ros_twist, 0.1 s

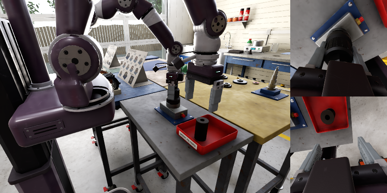R 385 -265 194, 0 1 -100, -1 -100 -1, 91. L 465 -19 111, 0 0 -100, -77 -63 0, 59. Base. Camera 40 -572 407, 40 82 -40, 89 -45 -5

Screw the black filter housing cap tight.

right_twist: {linear: {x: 0.000, y: 0.000, z: 0.000}, angular: {x: 0.00, y: 0.00, z: 0.00}}
right_gripper: {position: 0.091}
left_twist: {linear: {x: 0.000, y: 0.000, z: 0.000}, angular: {x: 0.00, y: 0.00, z: -2.08}}
left_gripper: {position: 0.049}
cmd_vel: {linear: {x: 0.000, y: 0.000}, angular: {z: 0.00}}
